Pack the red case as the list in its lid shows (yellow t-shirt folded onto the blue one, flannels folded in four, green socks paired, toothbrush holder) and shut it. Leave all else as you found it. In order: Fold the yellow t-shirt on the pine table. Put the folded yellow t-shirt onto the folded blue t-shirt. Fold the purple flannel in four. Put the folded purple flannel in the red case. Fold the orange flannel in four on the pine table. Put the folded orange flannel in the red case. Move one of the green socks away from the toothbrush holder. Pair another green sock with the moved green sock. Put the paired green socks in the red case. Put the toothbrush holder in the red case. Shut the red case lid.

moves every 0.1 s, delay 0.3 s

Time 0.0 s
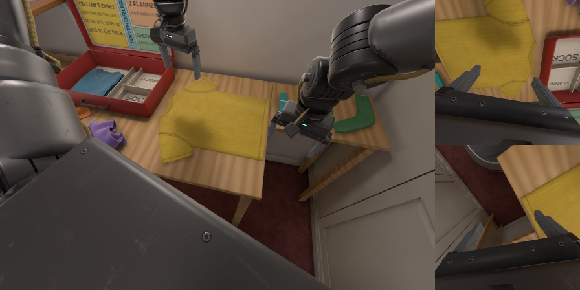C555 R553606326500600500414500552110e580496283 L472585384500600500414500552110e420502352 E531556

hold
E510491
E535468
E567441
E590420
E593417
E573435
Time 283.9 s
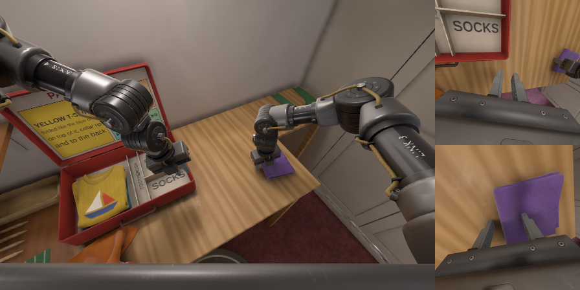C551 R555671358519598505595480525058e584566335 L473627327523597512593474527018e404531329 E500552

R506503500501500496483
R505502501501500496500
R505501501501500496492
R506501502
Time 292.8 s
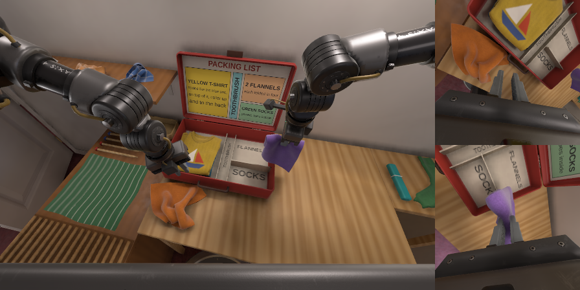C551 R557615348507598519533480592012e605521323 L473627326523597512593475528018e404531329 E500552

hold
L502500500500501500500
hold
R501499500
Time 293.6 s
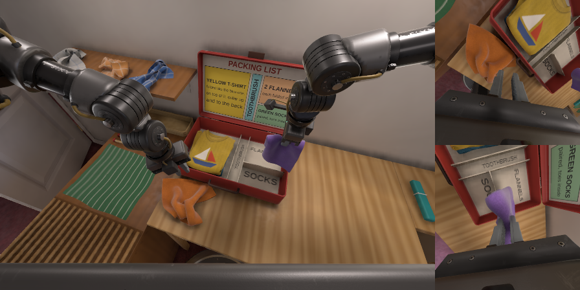C551 R558615348507598519533480592012e606521323 L473627326523597512593474527018e404531329 E500552

hold
hold
hold
hold
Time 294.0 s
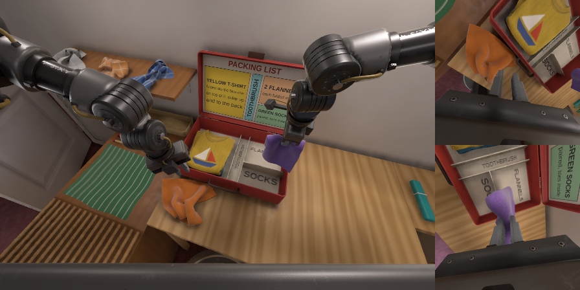C551 R558615348507598519533480592012e606521323 L473627326523597512593474527018e404531329 E500552

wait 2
R498500508503499499500
R495501515506499498500
R494502519508499497500
R494503519508499497500
R495503518508499497500
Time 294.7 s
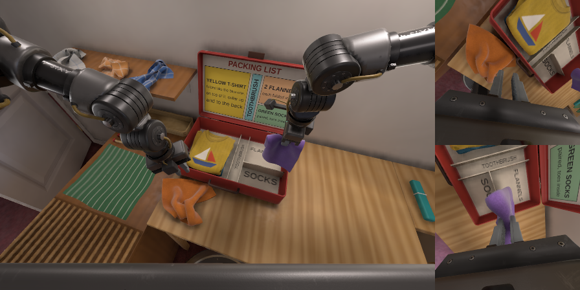C551 R557615351508597522533477592012e603521324 L473627327523597512593475527018e404531329 E500552

R497504516508499498500
R498505515508499498500
R498506515508499497500
R499506514508499497500
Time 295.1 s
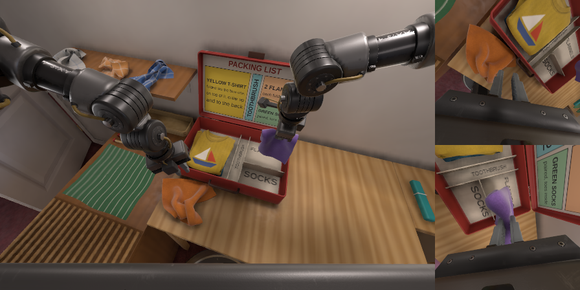C551 R555616358511594532531466589012e599523326 L473627326523597512593474527018e404531329 E500552

R500506513508499498500
R503507512508499498500
R504508511508499497500
R504511510507500497500
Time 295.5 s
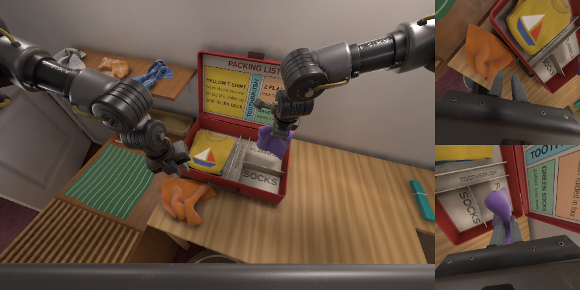C551 R554619364514590542528456585012e595526329 L473627326523597512593474527018e404531329 E500552

R503513510507500498500
R503515509507500498500
R503516509507500498500
R503518508507500498500e490515506
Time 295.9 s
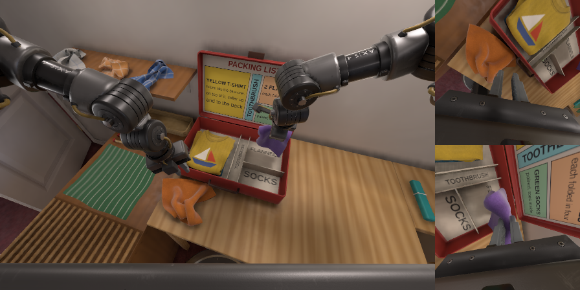C551 R556623369517585550526447581012e593530331 L473627327523597512593474527018e404531329 E500552

R503519508507500498500
R503521508507500498500
R502520507507500498500
R501513504
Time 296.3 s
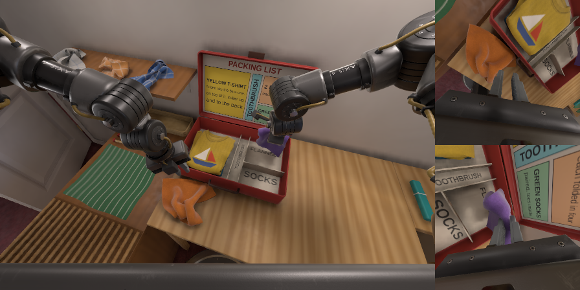C551 R557630372519579558525439575012e590537333 L473627326523597512593475527018e404531329 E500552

hold
hold
R501499499501500499500
hold
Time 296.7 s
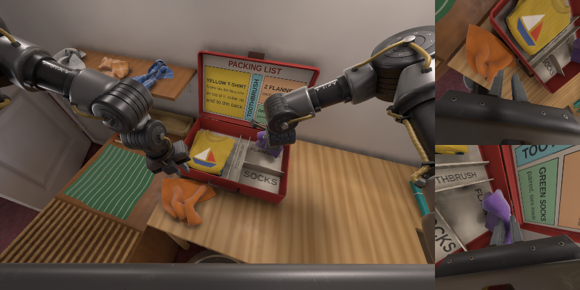C551 R557637375520575563523434571012e588543334 L473627326523597512593474527018e404531329 E500552

R500500500
hold
hold
hold
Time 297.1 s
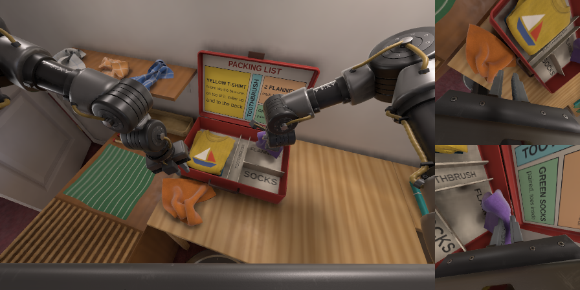C551 R558637375521574563523433571012e588543334 L473627326523597512593474527018e404531329 E500552

hold
hold
R503500508501500500500
R505500515502500500500
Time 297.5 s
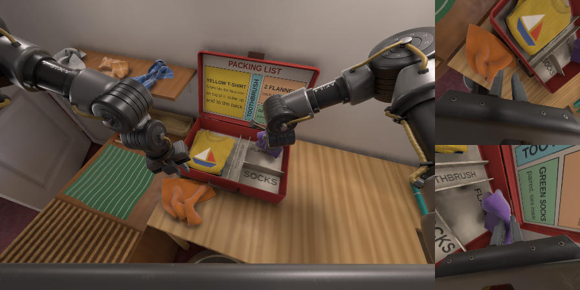C551 R558637375521574563523433571012e588543335 L473627326523597512593474527018e404531329 E500552

R505501518
R504502515503500500500e507508499
R503502512e508511499
R503502508503500499500e507512498
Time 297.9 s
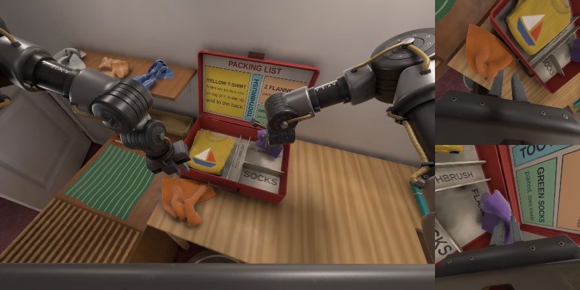C551 R559637379521574564523432570012e590543334 L473627326523597512593474527018e404531329 E500552

R502503505
R501504503
R500504502502500500500
R500505500
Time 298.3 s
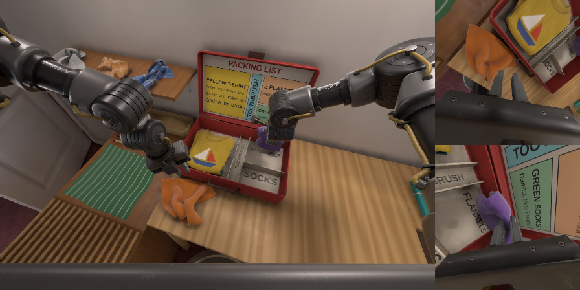C551 R560638383522572566523430568012e592547334 L473627326523597512593474527018e404531329 E500552

R499505497502500499500
R498505494
R496505489
R495504485
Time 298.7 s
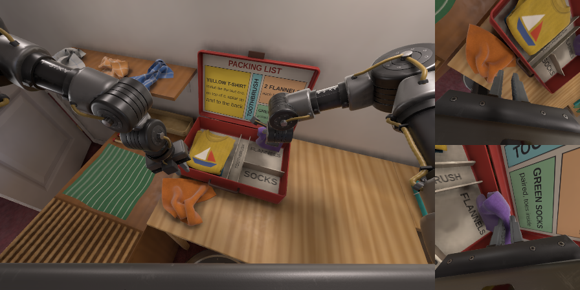C551 R560640384522571567523429567012e592549334 L473626326523597512593474527018e404531329 E500552

R494505482501500500500
R494506482502500499500e482504504
R494508483e481504505
R494509485e483506504 Le500501501
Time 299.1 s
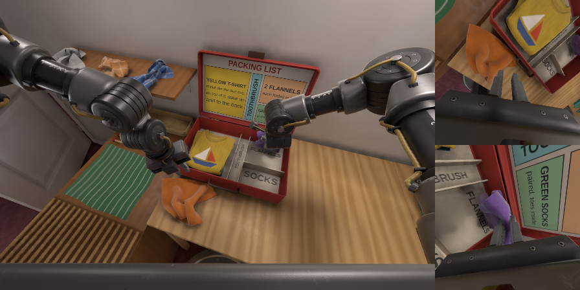C551 R559642379522570568522429566012e589551335 L473626326523597512593474527018e404531329 E500552

R495512484e484512504
R496513485501500500500e485514503
R496511487e480507503
R496512488502500499500e475505504
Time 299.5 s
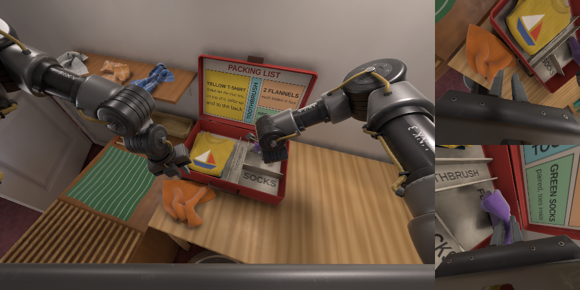C551 R556648372522569569522428566012e582557336 L473629326523597512593475527018e404534329 E500552

R496512490e476506503
R497512491e481507502
R498512492e487509502
R498510493e491510501
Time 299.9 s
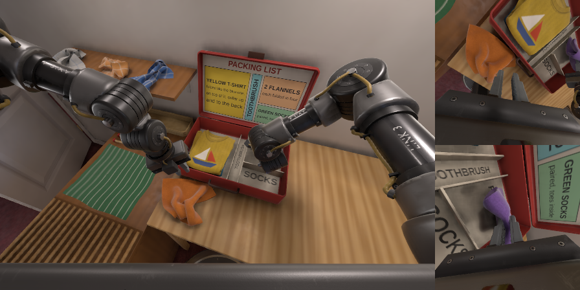C551 R554652366522568570521427564012e573559337 L473628327523597512593474527018e404532329 E500552

R499511495e493511500
R499510497
R499510499
R500509501
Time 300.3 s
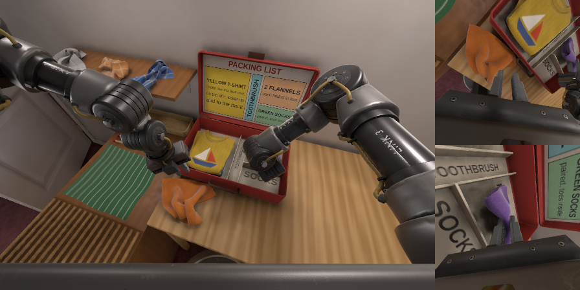C551 R554656363523568570521427564012e569562337 L473627326523597512593474527018e404531329 E500552

R501508502501500500500
R502508504e507510498
R502507506e509508498
R503506507501500499500e506506499
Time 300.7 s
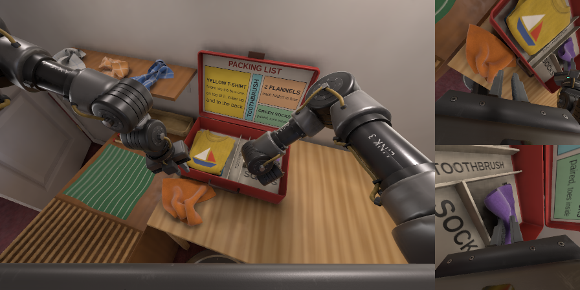C551 R553660363523568570521426564012e569565337 L473627326523597512593474527018e404531329 E500552

R502504505
R501501502501500500500
hold
R500500500
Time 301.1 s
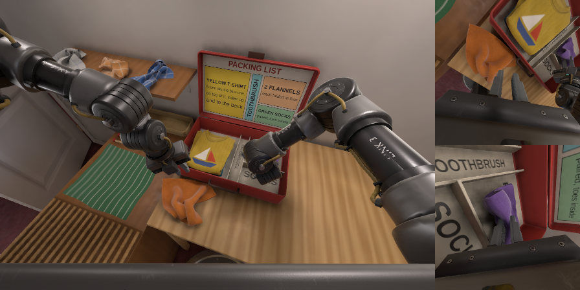C551 R554663365523567570521426564012e571568336 L473627326523597512593474527018e403531329 E500552

hold
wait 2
R500501500
hold
hold
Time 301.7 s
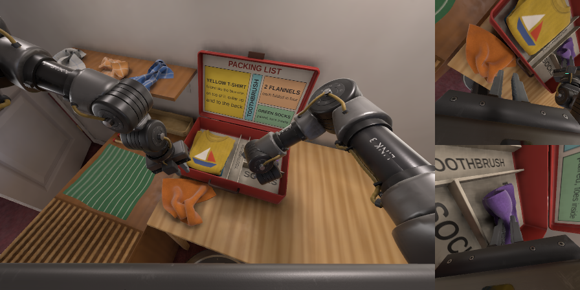C551 R554663365523567571521426563012e571567336 L473627326523597512593474527018e404531329 E500552

hold
R500499501
R501498502500500500510
R501497503500500500504
R501497503500500500513
R501497503
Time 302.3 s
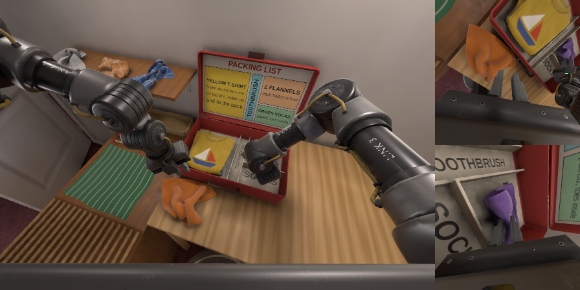C551 R554663366523567571521426563012e572567336 L473627326523597512593474527018e404531329 E500552

R501497503500500500512
R501497503
R501497502
hold
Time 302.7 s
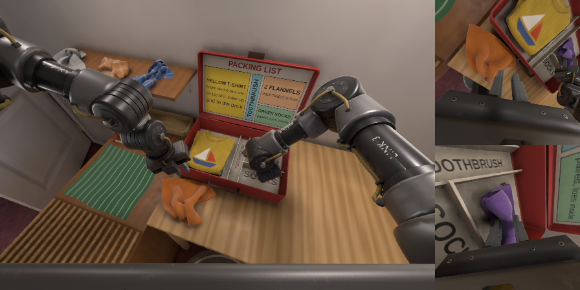C551 R555662367523567570521426564032e573566336 L473627326523597512593474527018e404531329 E500552

R500499500
R499498498
R498497495
R497494492
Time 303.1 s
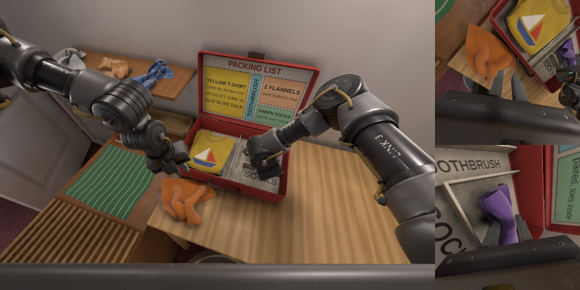C551 R555661367523567570521426564033e573565336 L473627326523597512593474527018e404531329 E500552

R496492489
R496489488e483492502
R496488488e476488501
R497487491e477486500
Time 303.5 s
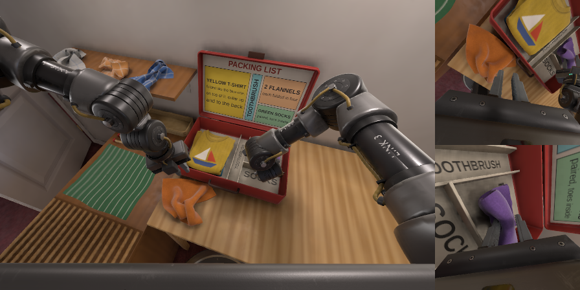C551 R554659365523567570521426564033e571565337 L473627326523597512593474527018e404531329 E500552

R498486494e486486501
R500486497498502502500e496479501
R500485499495503504500e511474501
R501483500493503504500e520471500
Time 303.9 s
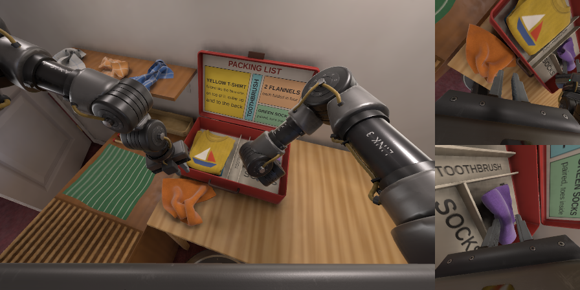C551 R553654361523567571521426564033e563559337 L473627326523597512593474527018e404531329 E500552

R501481501492503505500
R501480502493502505500
R501480503494502505500
R500487502496502503500
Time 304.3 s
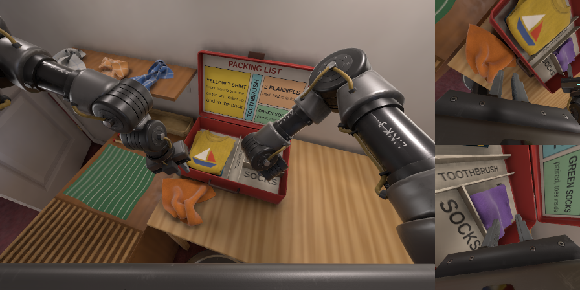C551 R553647360522573565527432568033e570547337 L473627326523597512593474527018e404531329 E500552

R499495501498501501500
hold
hold
R501501500498506504503
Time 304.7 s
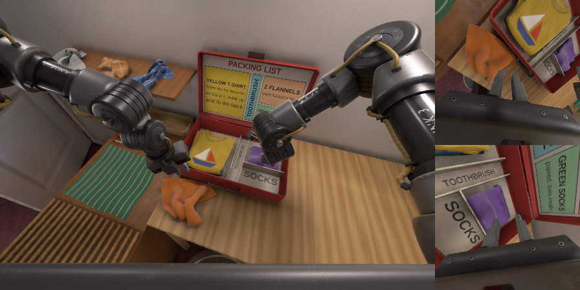C551 R553641361520579559533438572033e577541336 L473627327523597512593474527018e403531329 E500552

R501502499496512508506
R501503499495515510500
R500504499495516510509
R499504499495516510500
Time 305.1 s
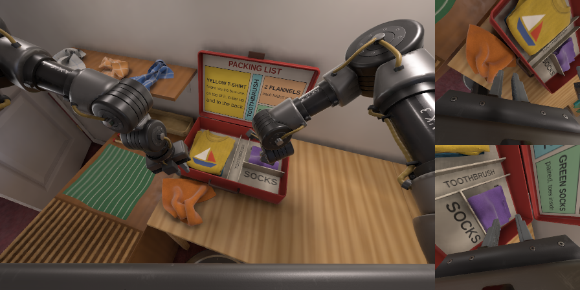C551 R553641361520581556539441571033e579540336 L473627326523597512593474527018e404531329 E500552

R500504499495515510503
R500504499495515510500
R500505499495515510503
R500505499495516509500
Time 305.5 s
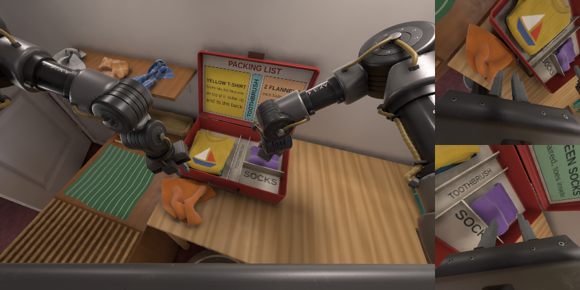C551 R553643361519587545562453563046e585541335 L473627326523597512593474527018e404531329 E500552

R500506498495516509503e510504498
R499506498495515510500e512503497
R500506499495515510503
R500506499495515510500
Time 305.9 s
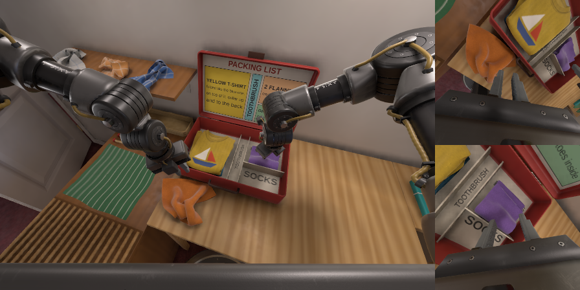C551 R553645360516592535580467550052e590543334 L473627326523597512593474527018e403531329 E500552

R500506499496515509500
R499507498496516507500
R499507498496516505500
R499507498496516504500
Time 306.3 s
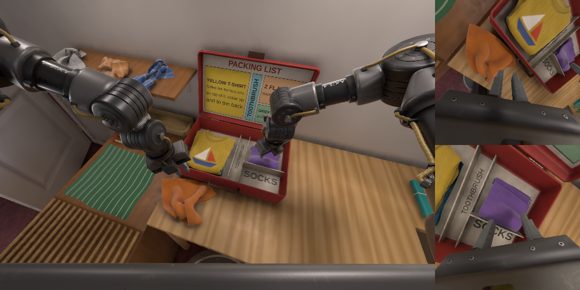C551 R553647360509596525593483532055e595545333 L473627326523597512593474527018e404531329 E500552

R500509498496516504503
R500510497496516504500
R500510498496516504500
R499510498496516504500
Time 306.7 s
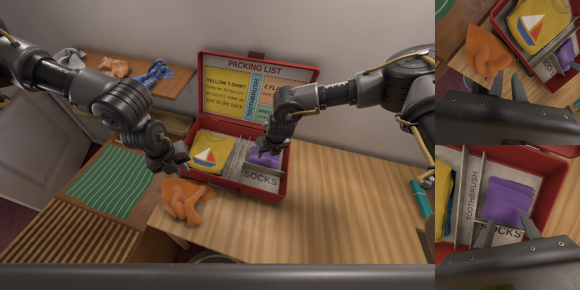C551 R552650359507598517599491510055e596549332 L473627326523597512593474527018e404531329 E500552

R499510499496516504500
R499510499496516504500
R499510499496515504500
R500510499497509503500
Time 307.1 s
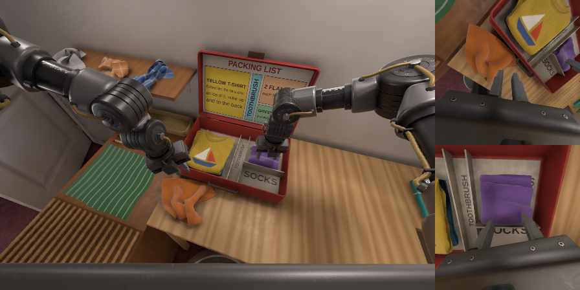C551 R552655358505599510599497487058e597554332 L473627326523597512593474527018e404531329 E500552

R500510500
R500510500500500500500
R500510500
R500510500
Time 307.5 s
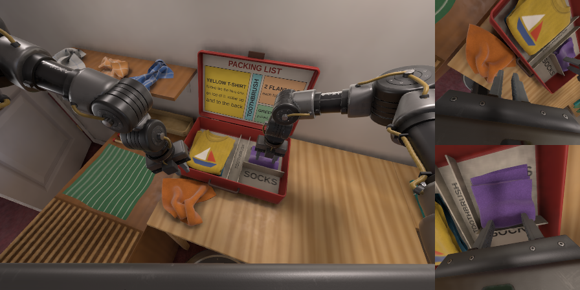C551 R552659358501600505596500471058e598558332 L473627326523597512593474527018e403531329 E500552

R500509500e496503501
R500509500
R500507500
R500506500
